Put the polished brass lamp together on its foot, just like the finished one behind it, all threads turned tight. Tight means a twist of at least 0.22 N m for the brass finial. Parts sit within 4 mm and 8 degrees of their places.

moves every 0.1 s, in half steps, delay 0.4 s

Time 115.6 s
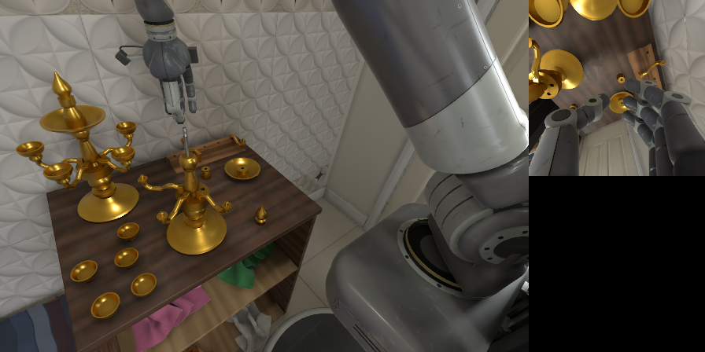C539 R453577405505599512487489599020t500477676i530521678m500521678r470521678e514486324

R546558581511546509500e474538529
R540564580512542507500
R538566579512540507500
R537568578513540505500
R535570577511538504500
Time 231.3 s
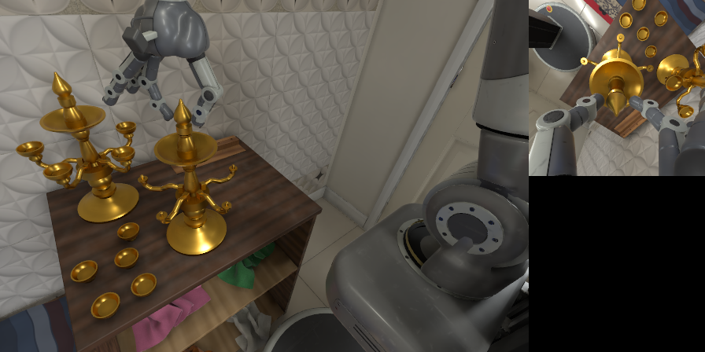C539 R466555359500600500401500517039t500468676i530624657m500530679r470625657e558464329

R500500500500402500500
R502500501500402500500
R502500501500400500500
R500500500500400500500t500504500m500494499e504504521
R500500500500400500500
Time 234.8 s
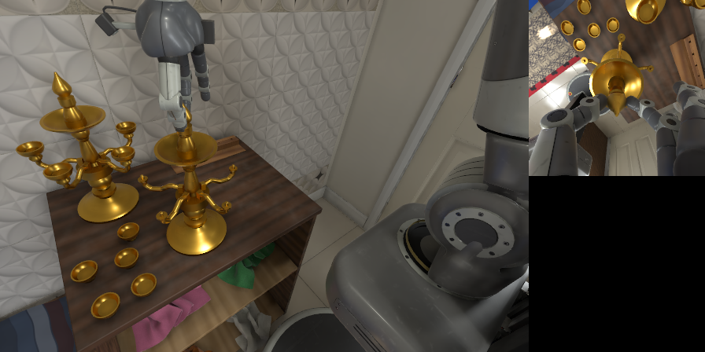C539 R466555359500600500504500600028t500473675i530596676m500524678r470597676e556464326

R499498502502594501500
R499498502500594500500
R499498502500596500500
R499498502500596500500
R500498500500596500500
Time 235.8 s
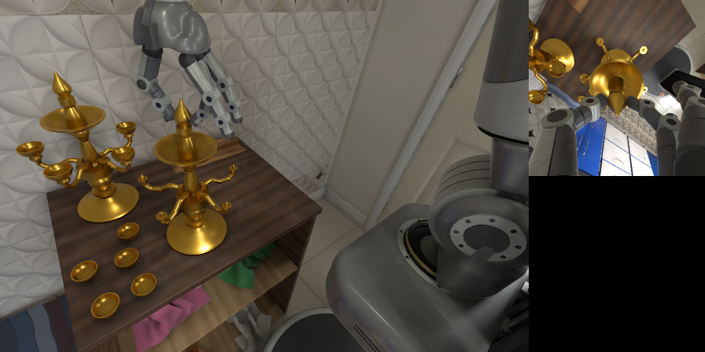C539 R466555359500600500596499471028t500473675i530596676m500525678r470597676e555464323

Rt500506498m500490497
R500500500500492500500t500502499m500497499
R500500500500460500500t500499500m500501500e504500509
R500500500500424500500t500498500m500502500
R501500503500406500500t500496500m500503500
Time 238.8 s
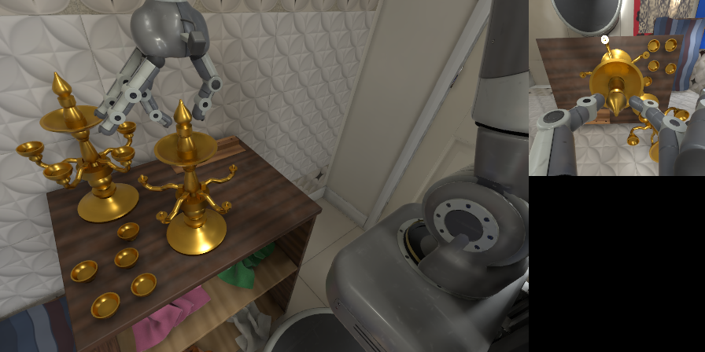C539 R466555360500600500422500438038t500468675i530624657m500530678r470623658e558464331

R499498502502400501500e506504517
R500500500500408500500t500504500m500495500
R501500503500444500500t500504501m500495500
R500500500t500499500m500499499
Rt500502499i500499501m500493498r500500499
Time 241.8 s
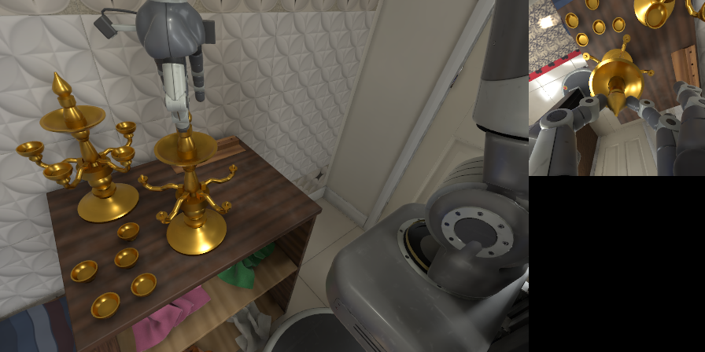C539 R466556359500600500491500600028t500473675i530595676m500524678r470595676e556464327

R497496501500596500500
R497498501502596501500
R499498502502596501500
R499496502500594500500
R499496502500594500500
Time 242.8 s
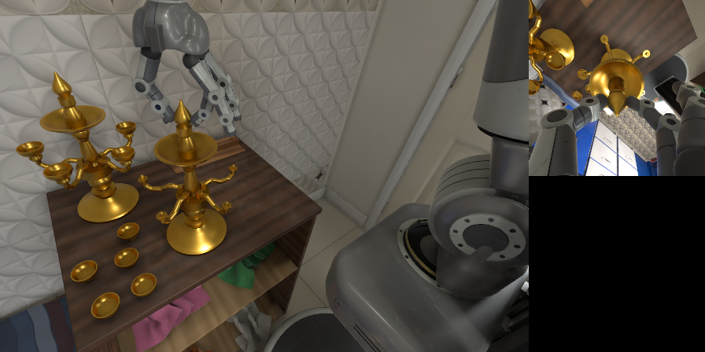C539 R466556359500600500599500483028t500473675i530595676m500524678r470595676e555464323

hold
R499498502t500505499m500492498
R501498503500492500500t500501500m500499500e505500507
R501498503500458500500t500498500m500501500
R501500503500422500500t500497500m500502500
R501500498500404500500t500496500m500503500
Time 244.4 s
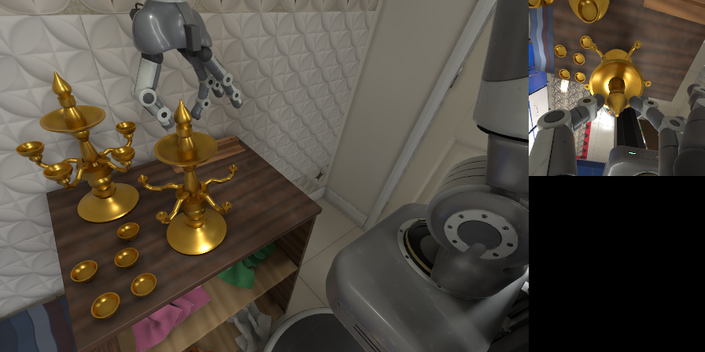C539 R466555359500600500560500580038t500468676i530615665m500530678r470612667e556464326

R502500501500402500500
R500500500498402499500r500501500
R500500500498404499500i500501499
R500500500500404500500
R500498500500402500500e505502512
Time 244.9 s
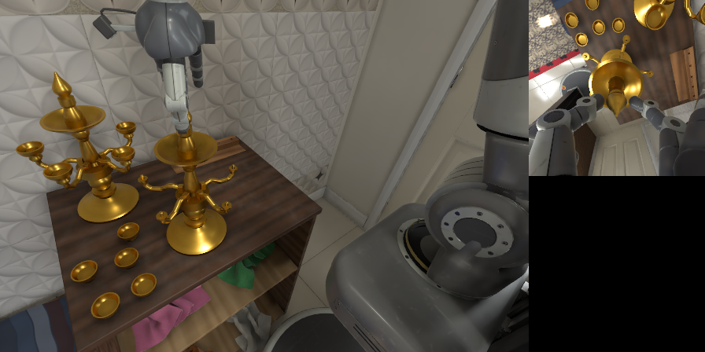C539 R466555359500600501471499596039t500468676i530625657m500530678r470624657e557464327

R500498500500402500500i500502498
R501500503500402500500
R500500500500402500500
R501500498500404500500
R500500500500404500500
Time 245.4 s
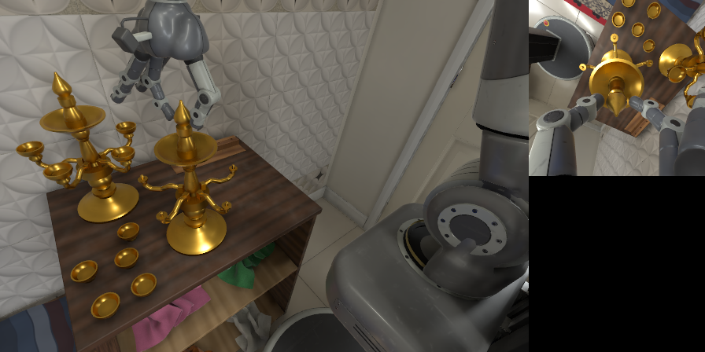C539 R466555359500600500406500533039t500468676i530623659m500530678r470625657e557464329

R500500500500402500500
R499500502500402500500
R500500500500404500500
R500500500500404500500
R500500500500402500500e506504517
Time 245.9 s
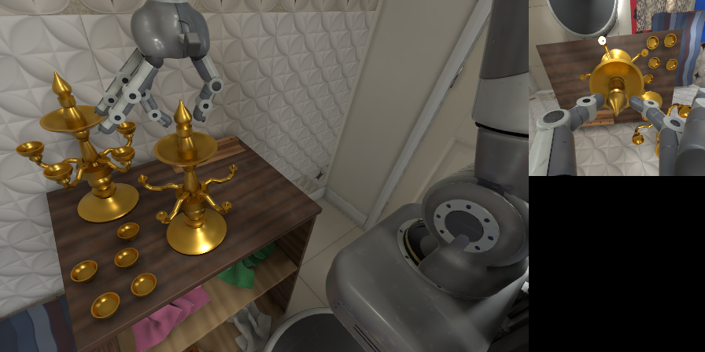C539 R466555359500600500417500444039t500468676i530623659m500530678r470625657e558464331

R500500500502402501500
R502500501500402500500
R500500500501416498500
R499500502500454500500
R500500500500486500500
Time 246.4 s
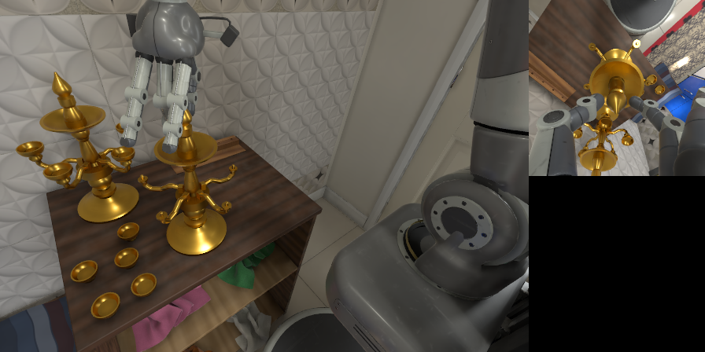C539 R466555359500600500497500400039t500468676i530623659m500530678r470625657e559465334

hold
hold
Rt500505500i500502498m500496500
hold
Rt500505500m500496500
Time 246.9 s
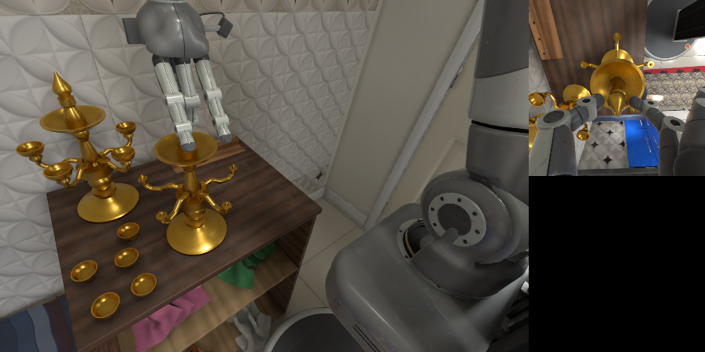C539 R466556360500600500553500415039t500468676i530623659m500530678r470625657e560466337

Rt500505500m500496500
Rt500501500m500496500
Rt500505498i500502498m500491497r500499501
Rt500514495i500499501m500479492r500496504
Rt500522491i500495504m500468485r500492507
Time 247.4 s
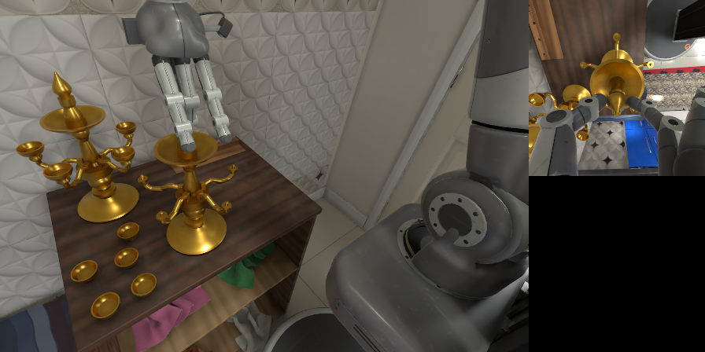C539 R466556359500600500553500415031t500472676i530622660m500527678r470625657e560466337

Ri500492506m500468486r500492507
Rt500522492i500491507m500467486r500492507
R501498498500512500500i500492506r500491506
R501498498500552500500i500492505r500493505
R500498500500588500500i500496502r500496503
R500498500500600500500i500497502
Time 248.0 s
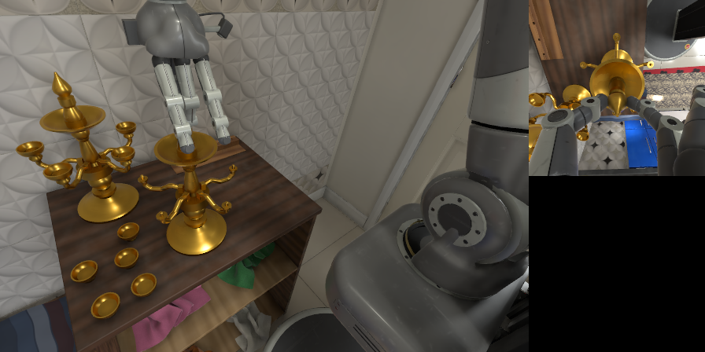C539 R466556359500600500553500415027t500475675i530617664m500524677r470618663e560466337

R501498498500602500500i500494503
R501498498500600500500
R500498500500598500500i500496502
R500498500502596501500i500496502
R500498500502596501500
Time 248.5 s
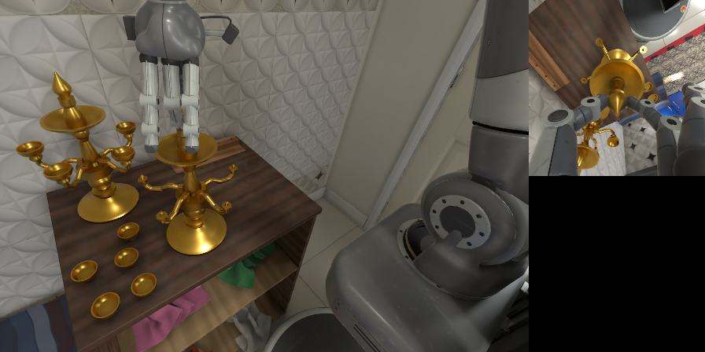C539 R466556360500600500500500400026t500475675i530607670m500524677r470607671e559465334

R500498500500598500500
R500498500500598500500i500497501
R500498500500596500500
R500498500500596500500
R500498500500598500500i500498501
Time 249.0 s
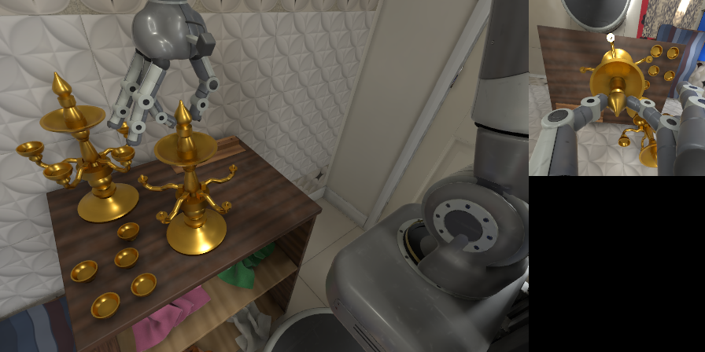C539 R466556359500600500419500442026t500474675i530599674m500524677r470608670e558464331

R500496500500596500500
R500496500500596500500
R500498500502598501500
R500498500502598501500
R500496500500596500500
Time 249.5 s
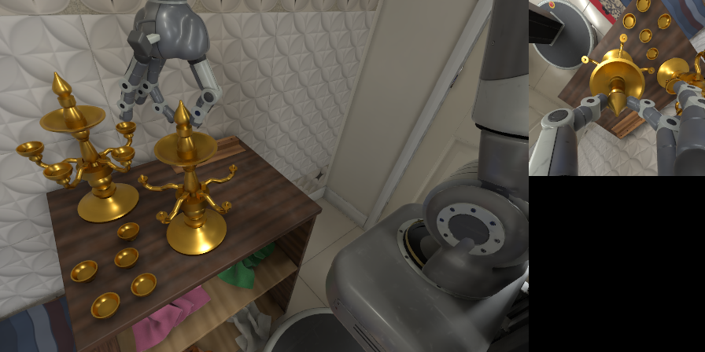C539 R466556359500600500405500531026t500474675i530596676m500524677r470608670e557464329

R499496502500596500500
R499498502500598500500
R500496500500598500500
R499496502500598500500
R499496502502596501500
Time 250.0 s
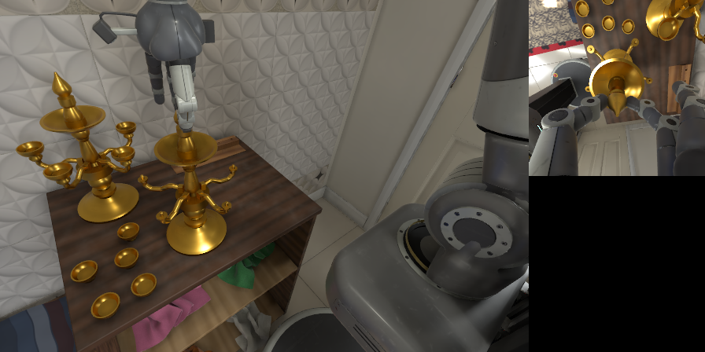C539 R466556359500600500467500595026t500474675i530595676m500524677r470608670e557464327

R500496500502594501500
R500496500500586500500
R499496502500574500500e503498504
R501496503500560500500
R502496501500546500500
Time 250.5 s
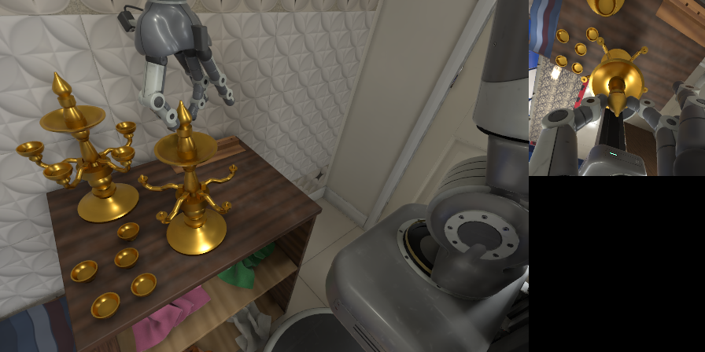C539 R466556359500600500556500583026t500474675i530595676m500524677r470608670e556464325

R502496501500526500500
hold
hold
R502496501500518500500
R502496501500536500500
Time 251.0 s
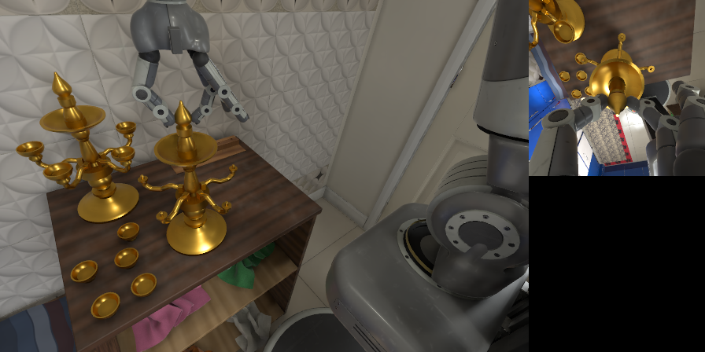C539 R466556359500600500594500533026t500475675i530595676m500524678r470608670e556464325

R502496501500540500500
R502496501499536502500
R502496501499522502500
hold
hold
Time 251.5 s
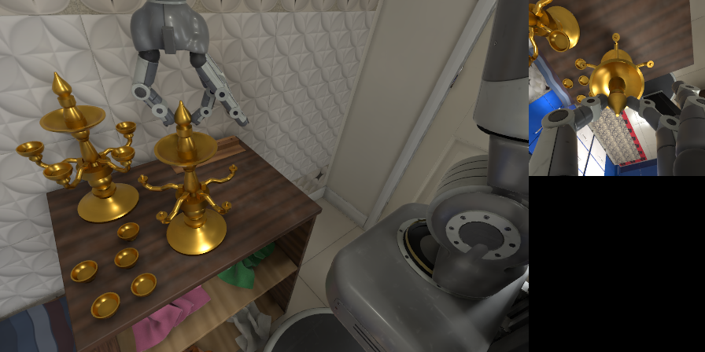C539 R466556359500600500598500519026t500475675i530595676m500524678r470608670e556464325

R500496504500520500500
R500496504500536500500
R502496505502540501500
R501496503502534501500
R502496501500520500500
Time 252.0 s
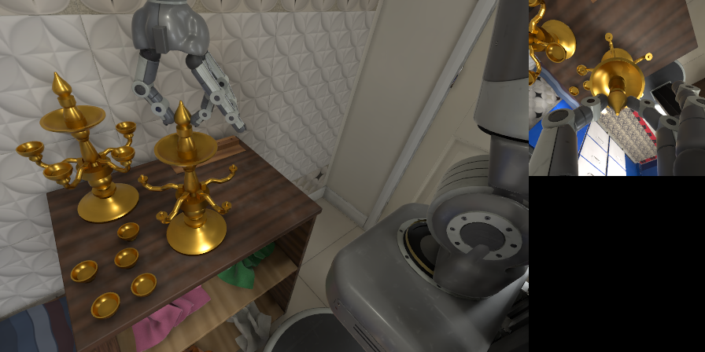C539 R466556359500600500600500503026t500474675i530595676m500524677r470608670e556463324

hold
R501496498500504500500
hold
hold
R501496498500520500500
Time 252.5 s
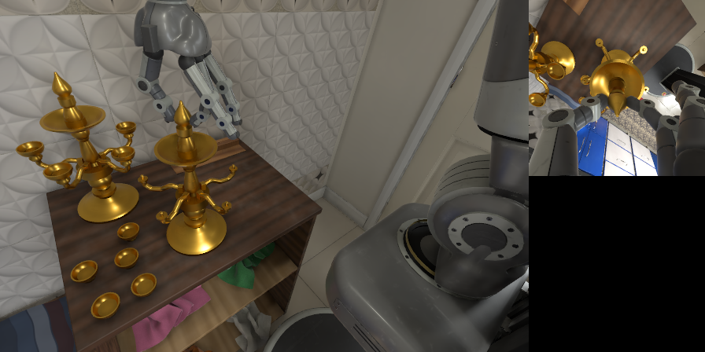C539 R466556360500600500597500476027t500474676i530595676m500524678r470608670e556463324

R501496498500536500500
R499496497500540500500
R499496497500534500500
R501496498499520502500
hold
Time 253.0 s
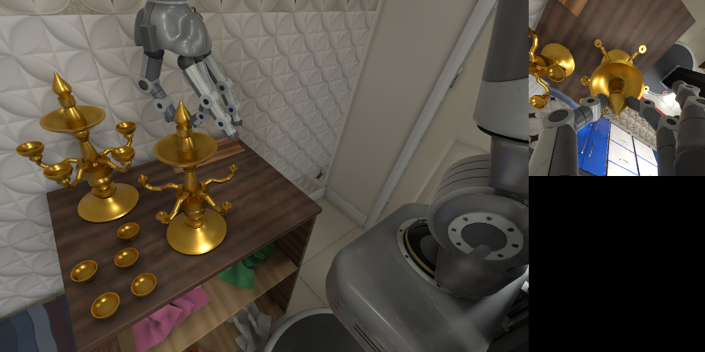C539 R466556360500600500596500471026t500474676i530595676m500524678r470608670e555463324

R502496501500504500500
hold
hold
hold
hold
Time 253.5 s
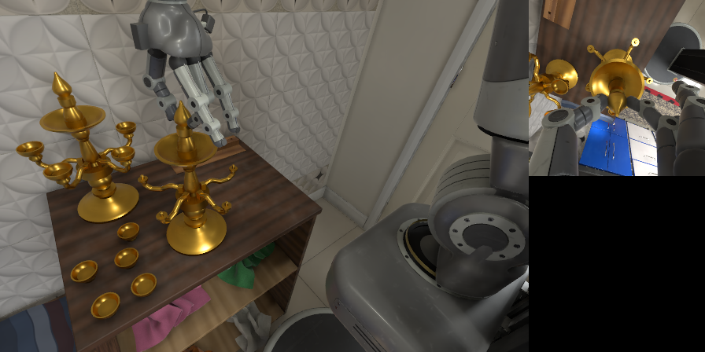C539 R466556359500600500587500451027t500474676i530595676m500524678r470608670e555463324

hold
R502494501
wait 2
Rt500511496m500483494
Rt500499500m500499500
Rt500498500m500501500
Rt500498500m500502500
Rt500497500m500503500
Rt500493500i500509496m500507500r500505497
Rt500493500i500517491r500507495
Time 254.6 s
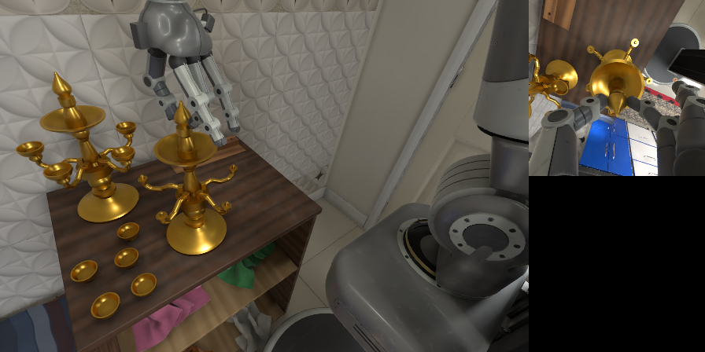C539 R466556360500600500587500450030t500473676i530595676m500526678r470608670e555463324

Ri500521487
Ri500518487r500511491
Ri500512491r500509492
Ri500509493r500509492
Rr500509492
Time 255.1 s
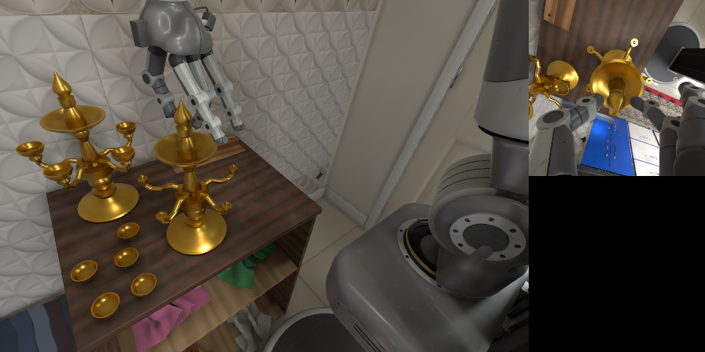C539 R466555360500600500586500449044t500466676i530607671m500533678r470612667e555463324

Rr500507494
Ri500501499r500503497
R499486497500496500500t500493500m500507500r500504496
R494460494499488502500
R475448479496478503500
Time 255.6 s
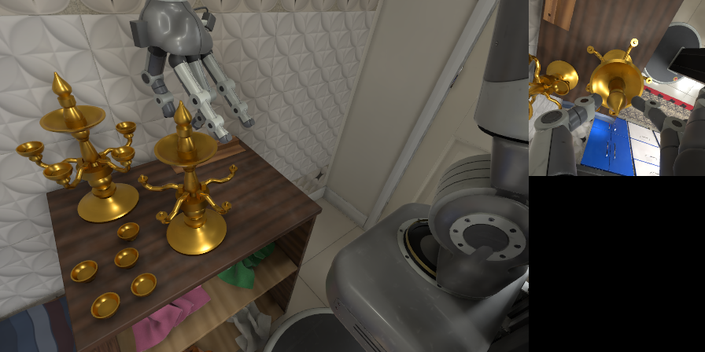C539 R466555360500600500586500449046t500464676i530624658m500534678r470621661e555463324

R451454457495468502500i500502498
R429476442493460501500t500498500
R420498435491454500500
R416514437490450501500r500505496
R415524439490448501500
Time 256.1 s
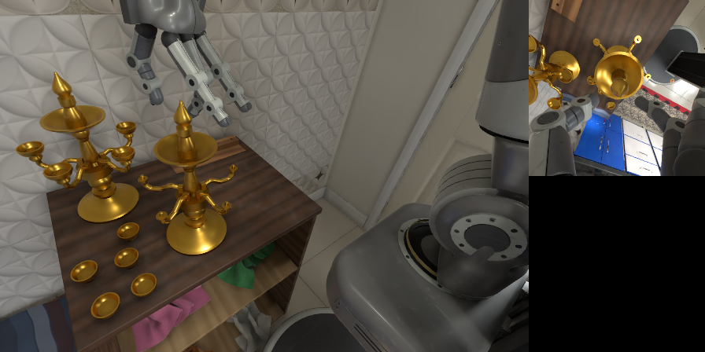C539 R463547356499600498592500460059t500458676i530623658m500540678r470621660e555463323

R420534439488448500500r500503497
R426546440489446499500
R439560445489444499500e424556522
R457574451489444499500e435554521
R477586460490446497500
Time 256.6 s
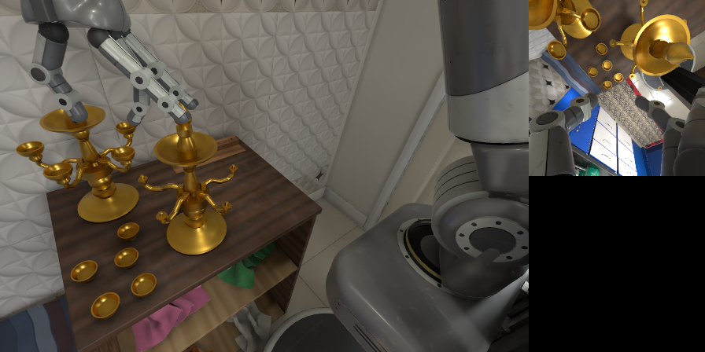C539 R441548339502599490600498505060t500457676i530623659m500540678r470625657e538471329

R495594468491446495500
R510598474492444493500
R519600478492444493500
R526600482493446492500
R531600485495450493500
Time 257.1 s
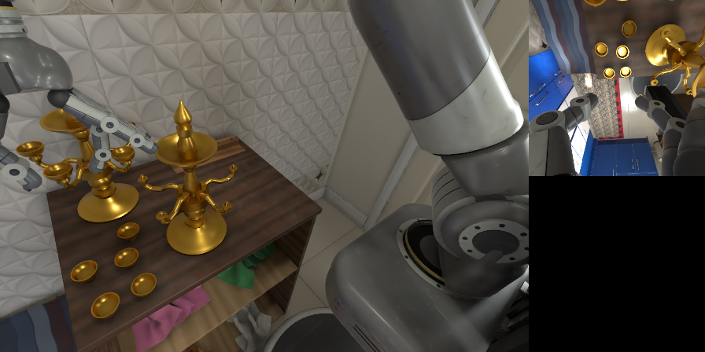C539 R428568325514598484583497556060t500457676i530623659m500540678r470625656e518485334

R533600486497452494500e476530510
R537598486498454492500e475534509
R538596489498458492500
R538596489499462493500
R536584493501472494500
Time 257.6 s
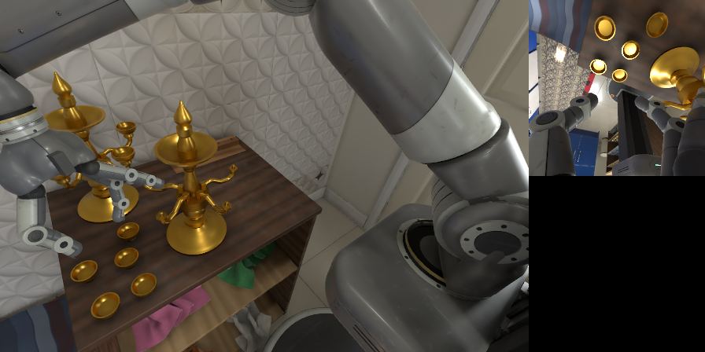C539 R435596320528595489544497590060t500457676i530623659m500540678r470625656e509495335

R528566495500484496500
R517542498
R507518499500498500500
hold
hold
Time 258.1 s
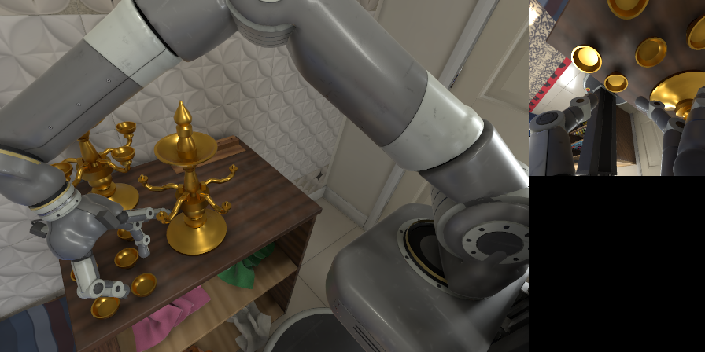C539 R445621318537593499511496599060t500457676i530623659m500540678r470625656e502505336

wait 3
R500502500
hold
hold
R499500502
hold
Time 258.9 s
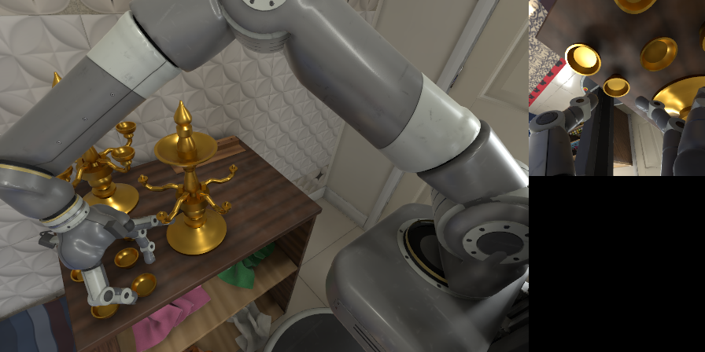C539 R446625317538593500509496600060t500457676i530623659m500540678r470625656e501506336

R500504500
R500520500
R500536500
R500536500
R500526500e493516508
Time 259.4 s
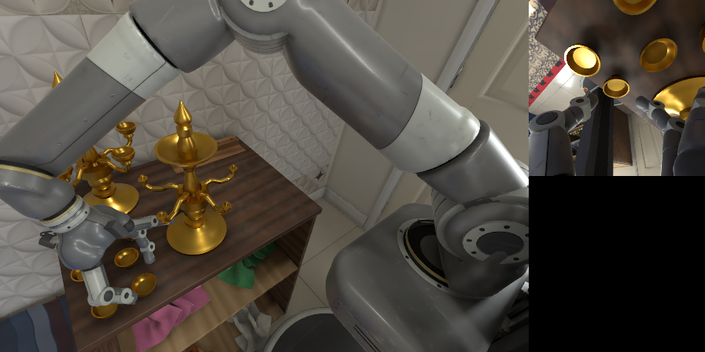C539 R446625318538593500509496600060t500457676i530623659m500540678r470625656e501507336

R502514501
hold
hold
Rt500504500i500502498m500495500
R500498500t500505500
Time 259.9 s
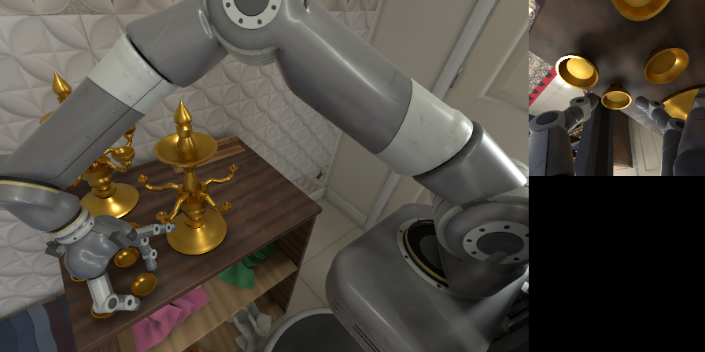C539 R446632317538593500509496600060t500457676i530623659m500540678r470625656e498511337

Rt500505500m500495500
Rt500505500m500494500
Rt500505500m500494500
Rt500505500m500494500
R500500500t500501500m500499500
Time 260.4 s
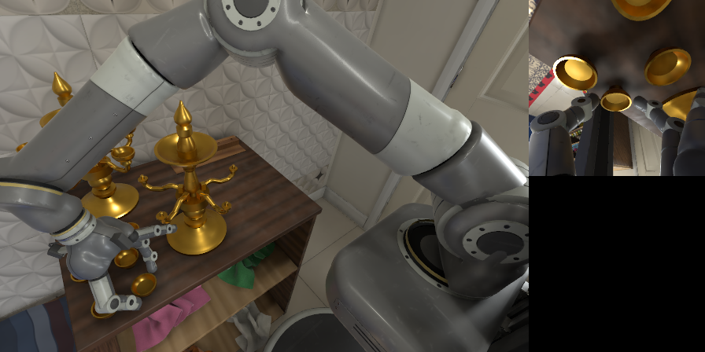C539 R446633318538593500509496600053t500460676i530622659m500537678r470625656e498511337

Rt500506498i500501499m500491497r500497503
Rt500511497i500498502m500482495r500493506
Rt500515496i500494505m500477493r500493506
Ri500492506m500478493r500492506
Rt500516496i500492506m500477493r500492506
Ri500494504m500478493r500492506
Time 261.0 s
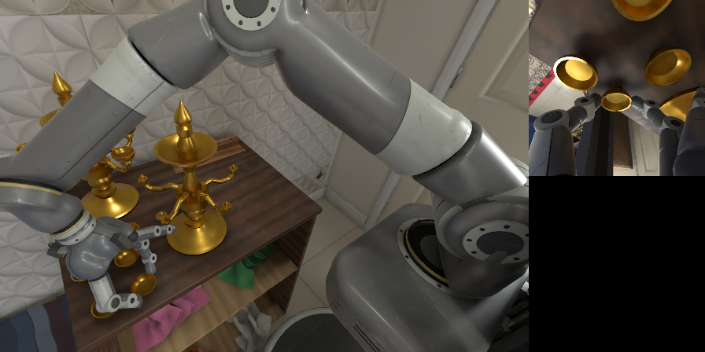C539 R446633318538593500509496600044t500464676i530621660m500531678r470624657e498511337

Ri500498501r500492505
Rr500492505
Rt500515496i500502498r500492505
Rr500492505
Rr500492504
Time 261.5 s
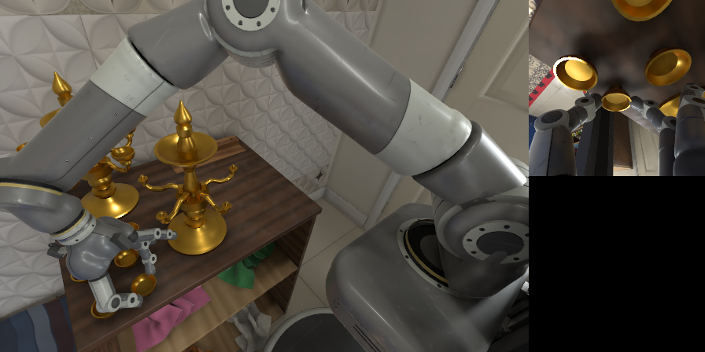C539 R446633318538593500509496600042t500465676i530607671m500530678r470612667e498511337

hold
hold
R500472500500496500500r500496502
R502442501500488500500
R503414504501474498500
